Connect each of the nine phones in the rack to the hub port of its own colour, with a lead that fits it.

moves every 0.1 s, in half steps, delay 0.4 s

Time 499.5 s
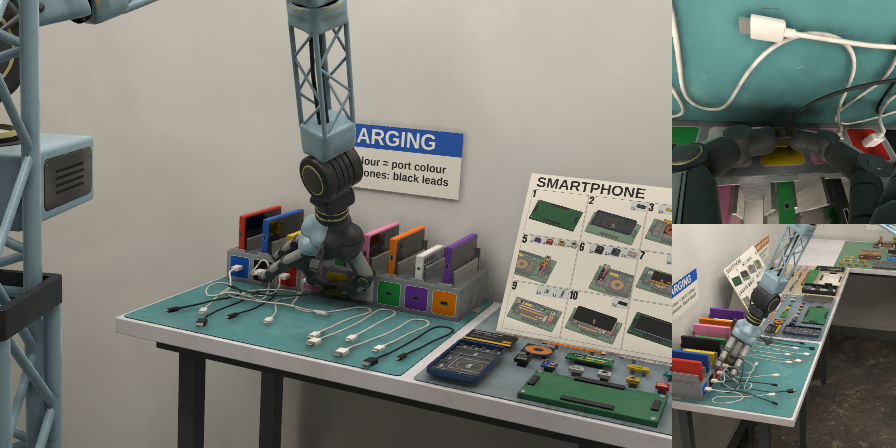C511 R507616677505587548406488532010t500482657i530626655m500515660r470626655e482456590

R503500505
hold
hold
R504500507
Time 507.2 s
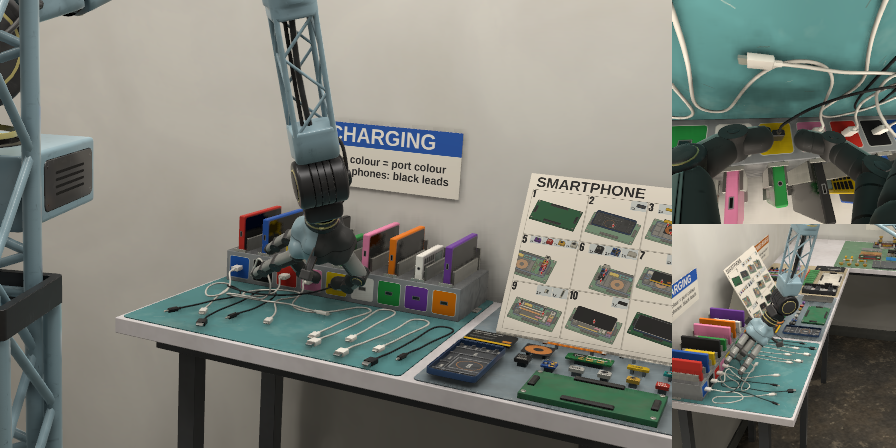C511 R503611669507578562406484530019t500478658i530625657m500520660r470624657e469450597

hold
hold
hold
hold
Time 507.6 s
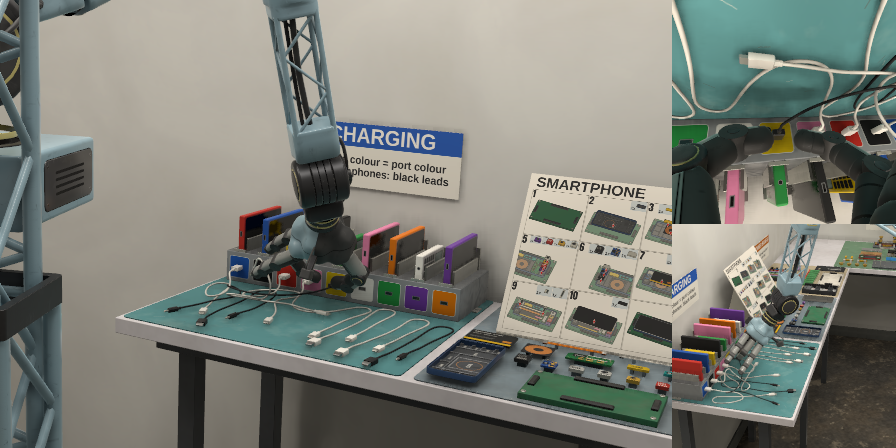C511 R503611669507578562406484530019t500478658i530625657m500520660r470624657e469450597

R498492488
R496486472
R500480453496502501500
R504478434491504504500
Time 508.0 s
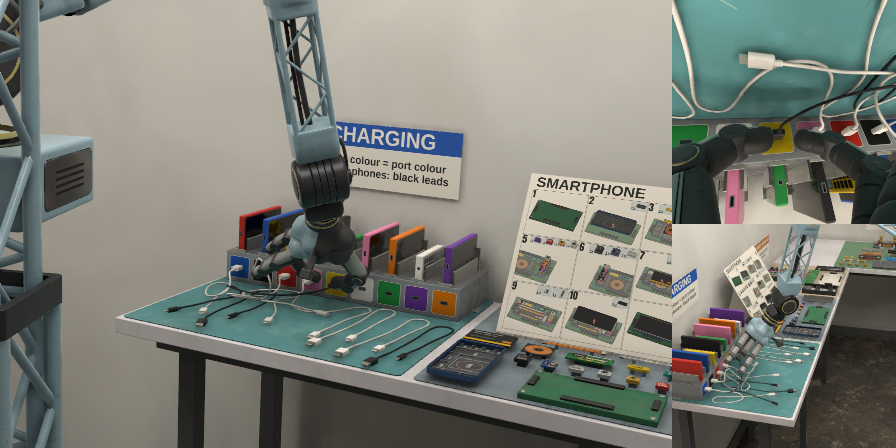C511 R503611669506578562406484530019t500478658i530625657m500520660r470624657e469450597

R515478415487504507500
R522480399483506508500
R527482394479508508500
R529486394477508509500
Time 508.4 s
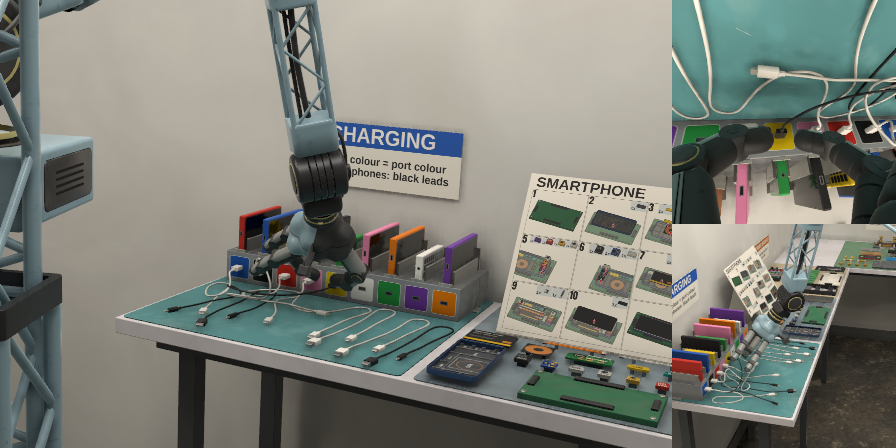C511 R503607660507580560406484532019t500478658i530625657m500520660r470624657e469444593

R531490397477508509500e528470437
R532494399477508509500e496476480
R532496399475510509500e474482512
R531498397473510508500e468490525
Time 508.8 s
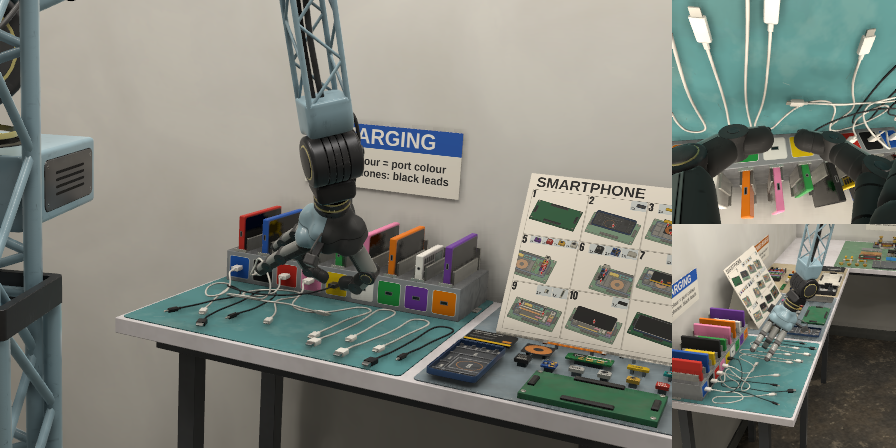C511 R508604638505588548409484539019t500478658i530625657m500520660r470624657e475435579

R535504393473510508500e470500533
R535508394473512508500
R530518410475510505500
R525526427477508505500
